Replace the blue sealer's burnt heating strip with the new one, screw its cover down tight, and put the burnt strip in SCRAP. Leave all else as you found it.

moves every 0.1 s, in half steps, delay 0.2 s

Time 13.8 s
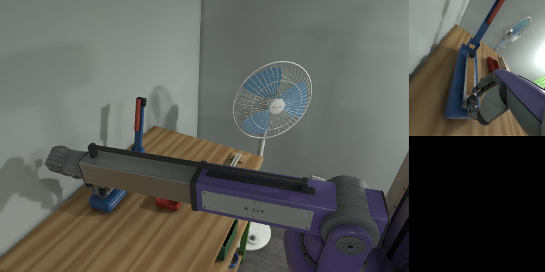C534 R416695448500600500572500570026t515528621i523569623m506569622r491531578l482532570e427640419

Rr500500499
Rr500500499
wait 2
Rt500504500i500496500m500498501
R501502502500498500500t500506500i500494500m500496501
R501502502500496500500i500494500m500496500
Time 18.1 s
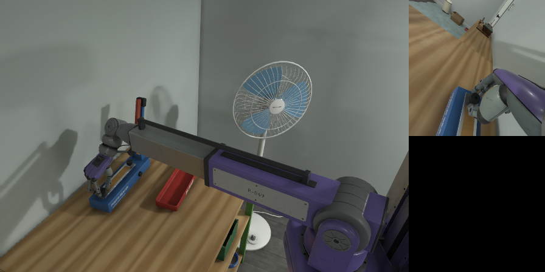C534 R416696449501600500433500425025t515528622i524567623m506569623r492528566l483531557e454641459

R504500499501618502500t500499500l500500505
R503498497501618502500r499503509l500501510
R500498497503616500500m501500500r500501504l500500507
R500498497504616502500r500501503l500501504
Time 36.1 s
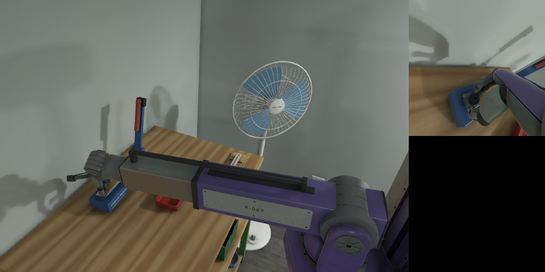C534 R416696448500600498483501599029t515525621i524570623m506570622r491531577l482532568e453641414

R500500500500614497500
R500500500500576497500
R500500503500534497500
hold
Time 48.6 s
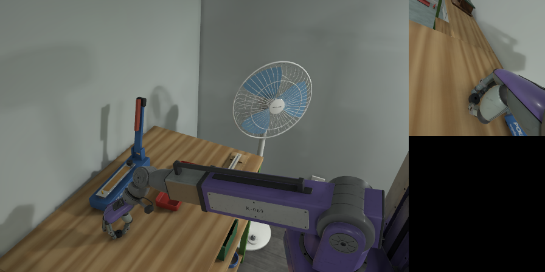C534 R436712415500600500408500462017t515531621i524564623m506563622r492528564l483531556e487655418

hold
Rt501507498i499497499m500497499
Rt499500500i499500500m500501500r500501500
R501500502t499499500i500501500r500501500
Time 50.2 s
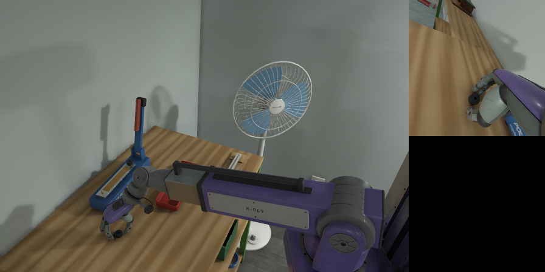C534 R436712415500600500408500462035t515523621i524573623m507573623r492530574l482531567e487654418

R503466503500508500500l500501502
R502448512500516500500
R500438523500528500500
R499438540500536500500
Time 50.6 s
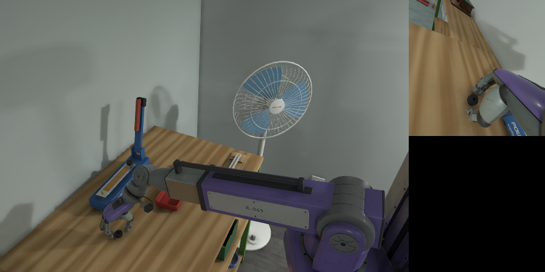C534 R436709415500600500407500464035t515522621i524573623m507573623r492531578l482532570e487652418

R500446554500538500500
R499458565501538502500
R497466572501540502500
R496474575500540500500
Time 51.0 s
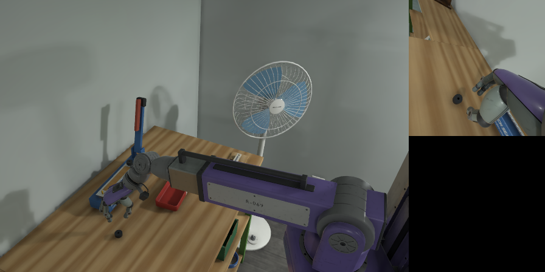C534 R436697422501600500401501485035t515522621i524573623m507573623r492532578l482532570e489642419

R499478578500540500500
R499482578501538502500
R499488578503538500500
R497490579502538499500
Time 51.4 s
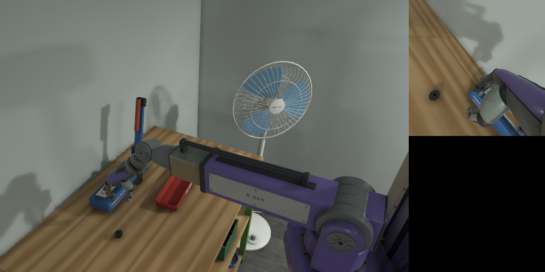C534 R435691437500600499401500513035t515522621i524573623m507573623r492532578l482532570e489637425

R496492581502540499500
R496494581501540502500
R497496579503540500500
R497498579502538499500
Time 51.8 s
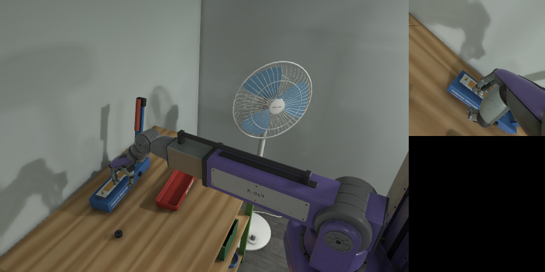C534 R434688453500600499408501539035t515522621i524573623m507573623r492532578l482532570e487635432

R499500581502538499500
R499502581501540502500
R497502579503540500500
R498506577502538499500
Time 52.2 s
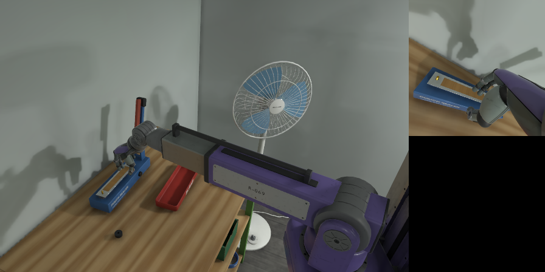C534 R433687469500600499422501563035t515522621i524573623m507573623r492532578l482532570e482634441

R497510572502536499500
R498514558500530500500
R500516538500522500500
R501516520502522499500
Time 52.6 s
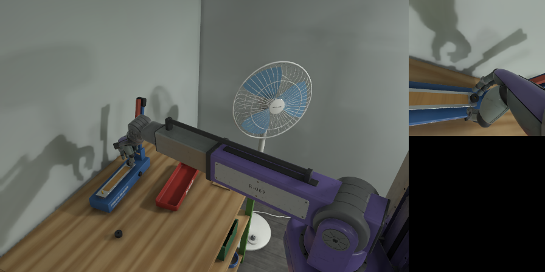C534 R432688485500600499442500582035t515522621i524573623m507573623r492532578l482532570e476634450

R501508507502532499500
R501502502502554499500
R503500500500580500500
R502502499500598500500
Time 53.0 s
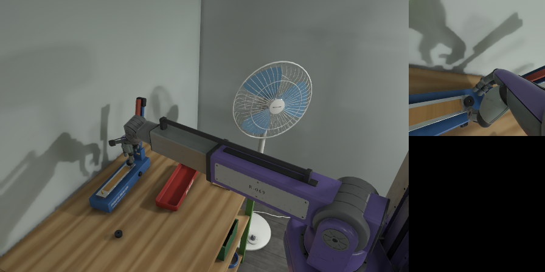C534 R432690490500600499458501591035t515522621i524573623m507573623r492532578l482532570e472636452

R500500500502604499500
R500500500502602499500
R500500500500598497500
R502500499500574497500
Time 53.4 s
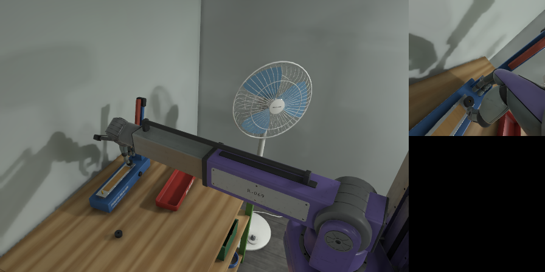C534 R432691490499600499519501598035t515522621i524573623m507573623r492532578l482532570e457636449

R502500499500538497500
R502500499499512498500
hold
hold
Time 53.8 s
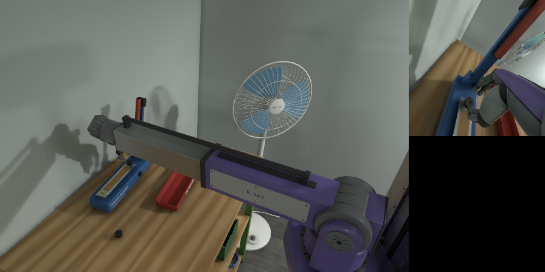C534 R432690491500600501565500576035t515522621i524573623m507573623r492532578l482532570e443636454

R502512499m500499500
R502522499i500502500m500501500
R502524499t501506499i499499500m500497499r500499499l501500500
R501522502t500500501i500501500m500499500r499500500l500500501
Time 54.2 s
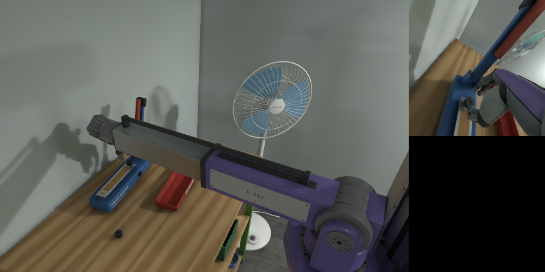C534 R432691490500600500566500576035t515522621i524573623m507572623r492532578l482532570e443637454

R503518500t500501501i500497501m500498501
R503512500t501506499i500497500m500498500r500500499l501500500
R502506499t500501500i500501500m500500501r500500499l501501500
Ri500499500m499500500
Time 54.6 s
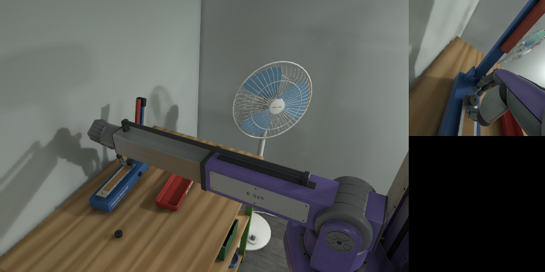C534 R432696490500600500565500576033t515524622i524573623m506571623r491531578l482532570e443641454

Rm500501500
Rl500500501
hold
Rt500503500i500494500m500496500
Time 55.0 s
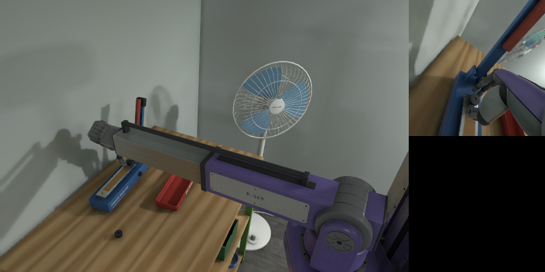C534 R431696490500600500565500576030t515525622i524571623m506570623r491532578l482532570e442641454

R503500500500498500500t500504500i500492499
R503500500500496500500t500504500i500492499m500495500
R503500500500496500500t500504500m500495500
R502500499500486500500t500499500i500501500m500495500
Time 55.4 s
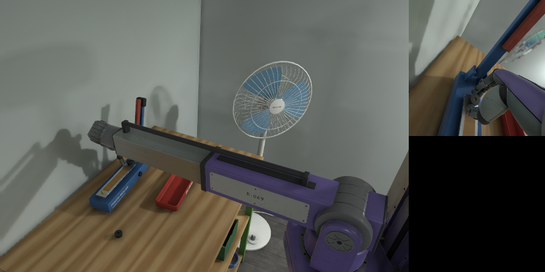C534 R432696490500600500565500576023t515528622i524564623m506567623r491532578l481532570e443641454

R502500499500468500500t500503499i499499500m500499500
R503500500498442501500t501510497i499496499m500497498r500499497l501500498
R503500500498414501500t501513496i499494499m500496498r500499496l502499496
R503500500501394502500t501514495i499493498m500494497
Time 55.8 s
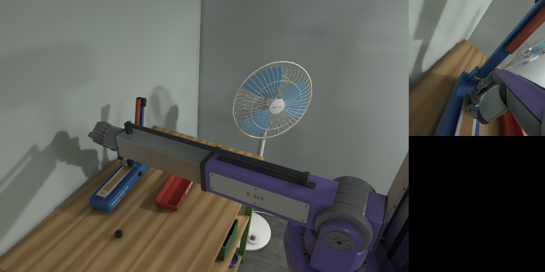C534 R431696490501600500552500585021t515528622i524564623m506564623r491532578l481532570e445641452

R504500499501388502500t500515495r500499496l502500496
R504500499501386502500t500517494i499491498m499493497r500499496l502500496
R503498500500386503500t500518493i499490497m499492496r500499496
R504498502500388503500t500518493i498489497m499490496r500499496l501499496
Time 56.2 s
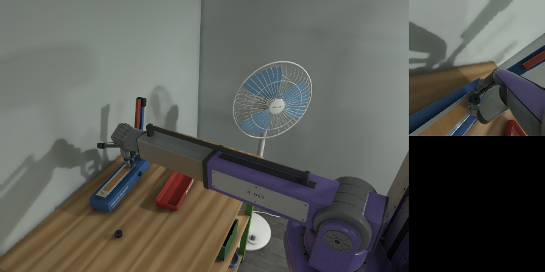C534 R431696490501600499483501598018t517531621i523563623m507564622r491530574l483531565e463641449

R504500502500388503500t500519493i498488497m500489496r500499496l500499496
R504498502500388503500r500499496
R504498502500386503500r500499496l500500497
R503498503498390501500r500500496
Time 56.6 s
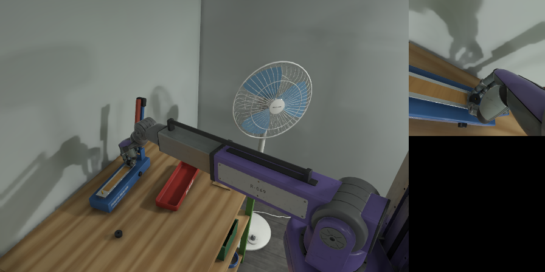C534 R431696490501600500418501557017t516531621i523563623m506564622r491529570l483530560e478642459

R503498503497394503500t500519493r500500496l501501498
R503498503497418503500
R503498503497458503500r500500497
hold
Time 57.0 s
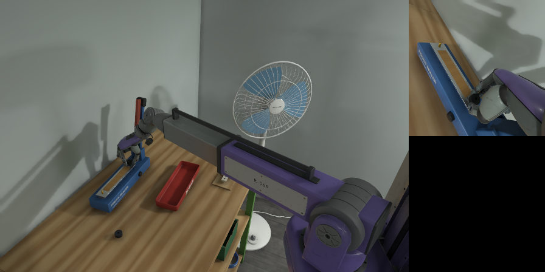C534 R431696490500600501401501486017t516531621i524563623m506564622r492529566l483531557e481642477

hold
Rt500515495i499492498m500493497
R503500500500502500500t500505498i500497499m500497499r500500499
R503500500500508500500t500499500i500501500m500501500r500500501
R503500500500514500500r500500501
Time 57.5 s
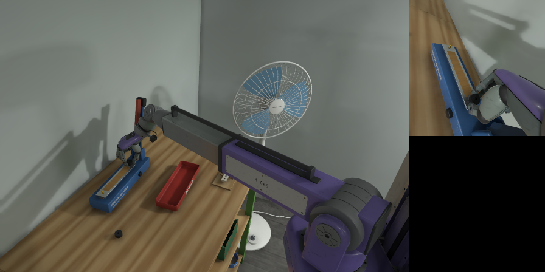C534 R431696490500600500403500476017t516531621i524563623m506563622r492529565l484531556e480642482

R503498500500528500500t500499500i499501500m500501500r499500500
R503500500500546500500t500499500r500500499
R503500500500574500500t500497500i500503500m500502500
R502500499500596500500i500503500m500503500
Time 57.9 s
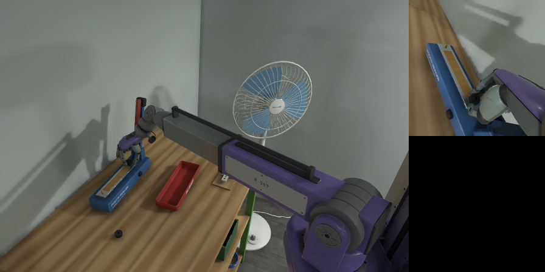C534 R432696490500600500401500486021t516529622i524565623m507566623r492529566l484531556e481642480

R502500499502606499500m500502500
R500500497502610499500r500500503l500500502
R502500499503610500500i500501500m500501500l499500509
R502498499503612500500t499499500r499502506l499500506
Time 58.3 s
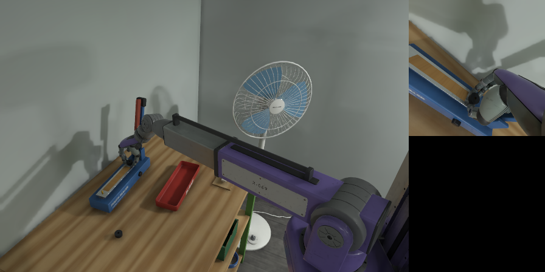C534 R432696490501600499411501545027t516527622i524568623m507568623r492529566l484531556e481642465

R500498500504612499500i500501500r499502506l499501509
R500498500503612497500r499502506
R500500500502612499500l500501506
R500500500500612497500r500501503
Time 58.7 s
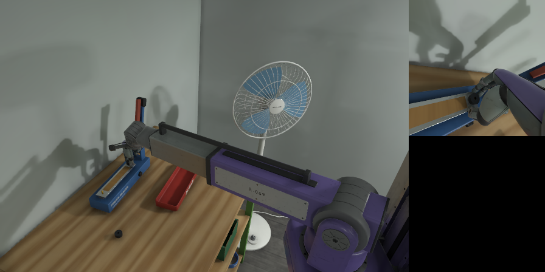C534 R432696490499600499468501595028t515526621i524569623m507569623r491530572l482531563e470641451

R502500499500606497500
R503498500500596497500r500500501l500501502
R502500499500560497500
R502500499499526496500
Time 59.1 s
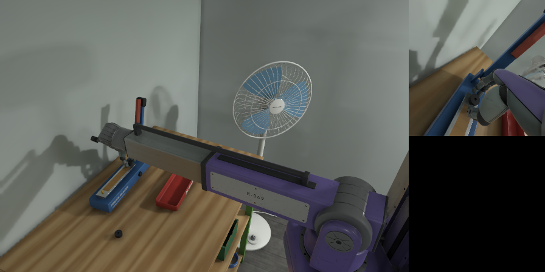C534 R432696490498600500543501590029t515526621i524569623m507569623r491531578l482532569e450641451

Rl500500501
hold
hold
R500502500500498500500t500502500i500496500m500497500
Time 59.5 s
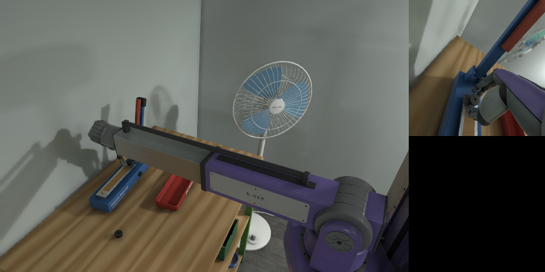C534 R432696490500600500566500575029t515526621i524569623m507569623r491531578l482532570e443641454

Rt500504500i500495500m500495500
R502500499500496500500i500495500
R503500500500492500500t500504500i500495499m500495500
R503500500500476500500t500501500i500498500m500499500
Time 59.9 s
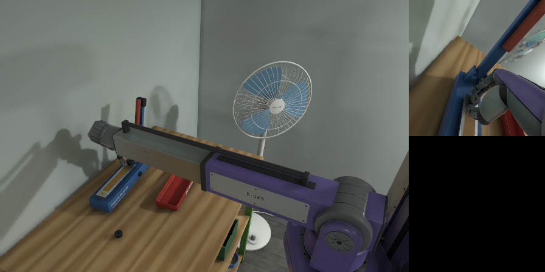C534 R431696490500600500565500576023t515528622i524566623m507566623r491531578l482532570e443641454

R503500500500456500500t501509497i499495499m499496498r500499497l501500498
R503500500498428501500t502518493i499492498m499493496r500499496l502499496
R503500500498404501500t501521492i498490497m499491496r500499496
R504500499501390502500t501521492i499490497m500490496r500499496l502499496
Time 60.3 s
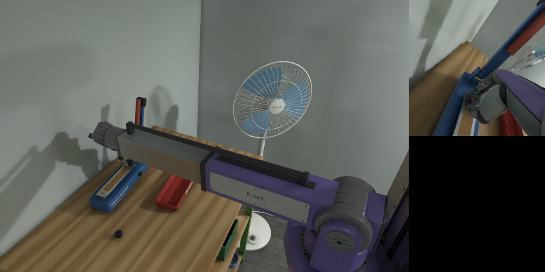C534 R431696490500600500546500589019t516529621i524563623m506563622r491531577l482532569e447641452

R504498499501388502500t500520493r500499496l501499496
R506498501501386502500r500499496l501499496
R504500502500386503500i498489497r500499496l501499496
R504500502500386503500t499519492r500499496l501500497
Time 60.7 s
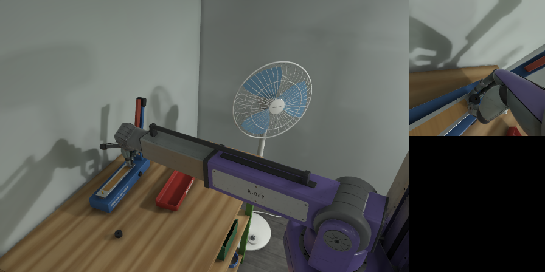C534 R431696490501600499473501596017t517531621i524563623m506563622r491530573l483531563e465641450

R504498502500388503500r500499496l501500497
R504498502500388503500r500499496
R504498502500388503500t499519493r500500496l500501498
R504498502498390501500
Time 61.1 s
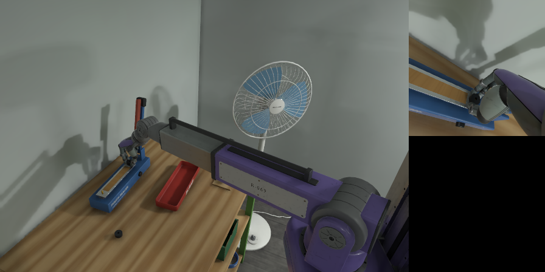C534 R431696490502600500413501549017t516531621i524563623m506564622r492528569l484530559e480641461

R503498503497402503500r500500496l500501499
R503498503497438503500
hold
hold
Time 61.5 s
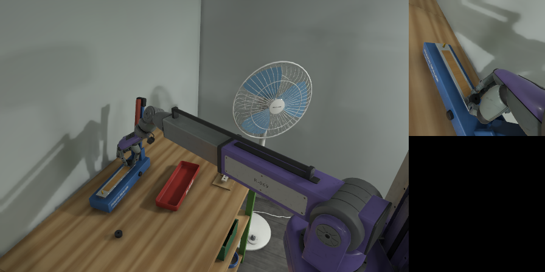C534 R431696490500600501402500480017t516531621i524562623m506564622r492528566l483531557e481642479

hold
Rt500510497i499495499m500495498
R503500500500502500500t500499500i500499500m500499500r500500501
R503500500500506500500i500501500m500501500r500500501
R503500500500514500500r500500499
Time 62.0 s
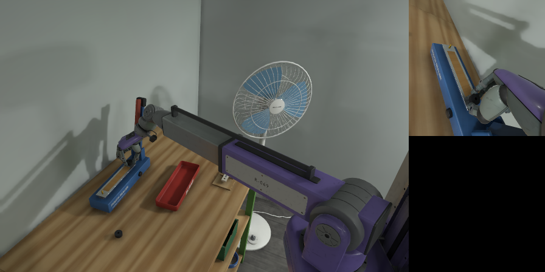C534 R431696490500600500403500476018t516531621i524563623m506564622r492528565l483531556e480642482

R503500500500528500500t500499500i500501500m500501500r500500499
R503500500500546500500i500501500
R503500500500574500500t500497500i500503500m500503500
R502500499500596500500
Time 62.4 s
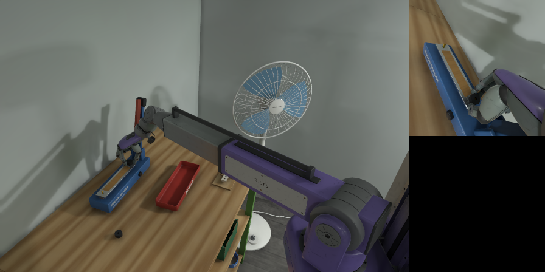C534 R432696490500600500401500490021t516529622i525565623m506566623r492528566l483531557e481642480

R502500499500608500500
R500498497503610500500r500500503l500500502
R502498499503610500500t500499500i499501500r500500505l499500508
R502498499503612500500r500502508l499500506
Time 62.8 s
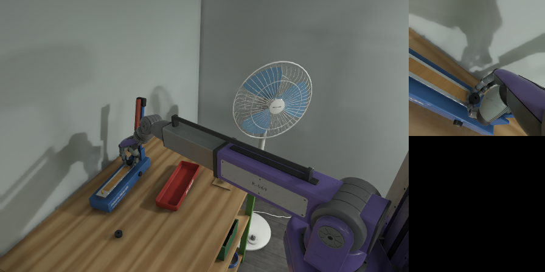C534 R432696491501600498416501554027t516527622i524568623m506569623r492528566l483531557e481642465

R500500500502612499500i499502500l499501509
R500500500503612497500i500501500r499502505
R500498500503610497500m500501500r499502504l500501506
R500498500502610496500l500501502
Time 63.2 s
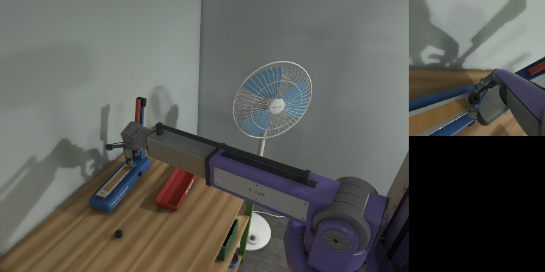C534 R432696490499600498477501597028t516526621i523569623m506569623r492530574l482531565e470641451

R500500500500606497500r500501502l500501502
R503500500500596497500l500500502
R502500499500562497500
hold
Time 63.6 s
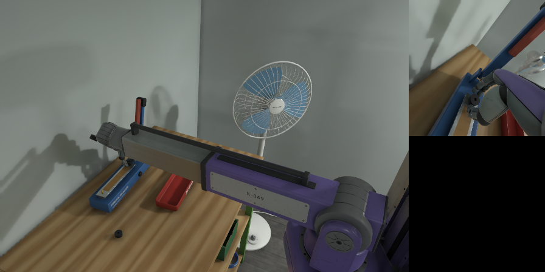C534 R432696491499600500550501587029t516526621i524569623m506570623r491532578l482532569e450641451

hold
R502500499499500498500
hold
Rt499502500i500497500m500497500
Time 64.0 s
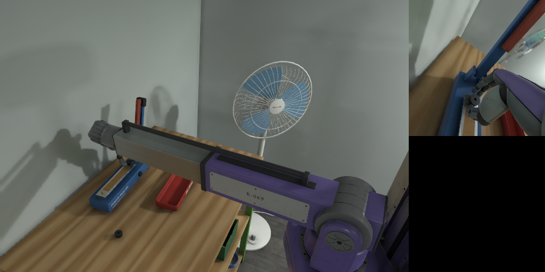C534 R432696490500600500565500576029t516526621i524569623m506570623r491532578l482532570e443641454

Rt499504500i500496500m500495500
R503502500500498500500i500496500m500495500
R503502500500496500500t500504500i500496500m500495500
R503500500500484500500t501500500i500499500m500499500
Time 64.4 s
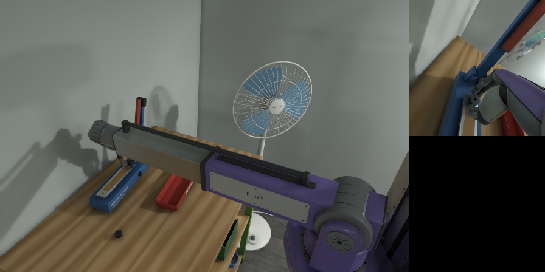C534 R431696490500600500565500576023t515528622i524566623m506566623r491532578l482532570e443641454

R503500500500468500500t501508497i499497499m500497498r500499498l501500499
R503500500500442500500t502517494i499493498m499493496r500499496l501499497
R503500500500414500500t501521492i499490497m499490496l502499496
R504500499500394500500r500499496l502499496
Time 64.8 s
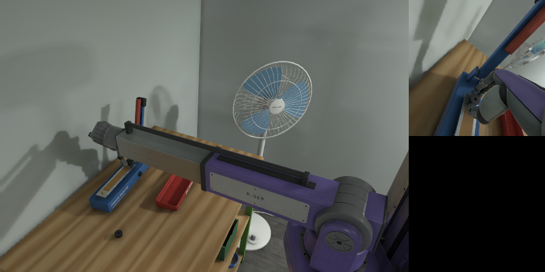C534 R431696490500600500552500585019t516529621i523564623m506564622r491531578l482532570e445641452

R504500499500388503500t500520493r500499496l502500496
R506498501500386503500t500519493r500499496l501499496
R504498502500386503500i498491498r500499496l501499496
R504500502500388503500t499518493m500490496r500499496l501499496
